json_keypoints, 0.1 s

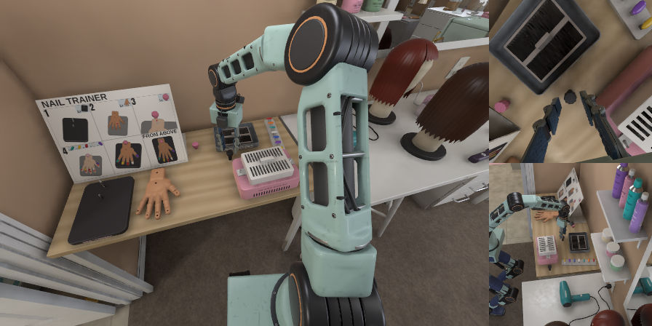R 553 162 72, -1 0 -100, -36 -93 1, 42. Base. Camera -2 131 598, 66 -3 -75, -5 -100 0
{"arm": {"points": [553.5, 162.9, 192.2, 563.7, 191.5, 72.0, 541.6, 133.3, 72.4]}, "base": [0.0, 0.0, 0.000]}

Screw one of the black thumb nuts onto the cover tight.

{"arm": {"points": [553.5, 162.8, 176.2, 563.8, 191.5, 56.0, 541.5, 133.3, 56.3]}, "base": [-0.1, 0.0, 0.000]}
